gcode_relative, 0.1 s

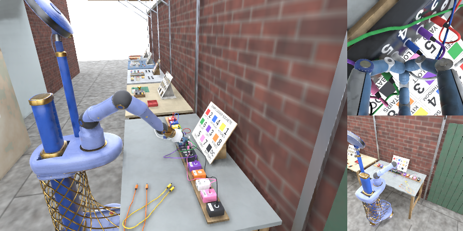R 652 9 921, 69 38 -61, 53 31 79, 2, tips 0 -8 130, 9 3 133, -9 3 133. Base. Camera 344 -1199 1618, 17 91 -38, 98 -19 -2

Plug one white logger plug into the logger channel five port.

G91 G1 X0.0 Y0.0 Z0.0 A0.0 B0.0 C0.0 S15.4
M100 (index) 1.0 1.2 0.2
M100 (middle) -1.4 0.9 0.2
